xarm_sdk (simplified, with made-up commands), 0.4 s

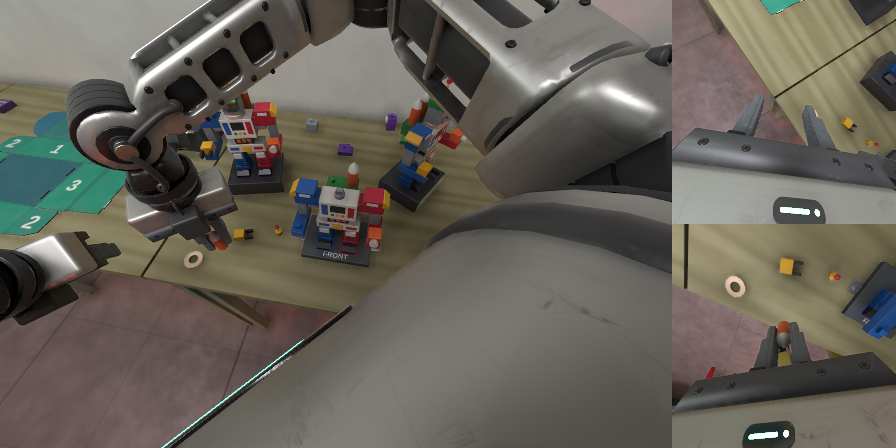R 364 9 116, 0 0 -100, -13 -99 0, 17. L 415 171 146, 62 -1 -78, -2 -100 0, 54. Base. Head -36 57. Camera 96 -41 452, 44 -32 -84, -59 -81 0
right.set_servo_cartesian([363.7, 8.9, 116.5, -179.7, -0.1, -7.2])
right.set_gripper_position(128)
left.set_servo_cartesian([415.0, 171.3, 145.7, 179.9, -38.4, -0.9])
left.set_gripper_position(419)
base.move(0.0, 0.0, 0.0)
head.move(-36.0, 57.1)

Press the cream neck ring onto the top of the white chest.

right.set_servo_cartesian([352.8, -61.8, 184.9, -180.0, 0.0, -0.2])
right.set_gripper_position(3)
left.set_servo_cartesian([426.5, 120.6, 93.8, 179.9, -38.4, -1.0])
